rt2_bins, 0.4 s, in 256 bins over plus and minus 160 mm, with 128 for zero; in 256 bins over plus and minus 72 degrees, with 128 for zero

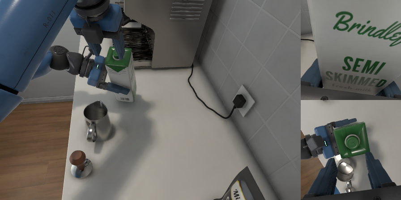R 699 94 289, 31 15 -94, 62 -78 8, 52. L 776 119 127, 71 -62 -33, -70 -66 -27, 70. Camera 486 -270 565, 50 46 -73, 75 -65 10

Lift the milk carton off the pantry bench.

0 128 128 128 128 128 128 113 118 124 122 133 124 118 74
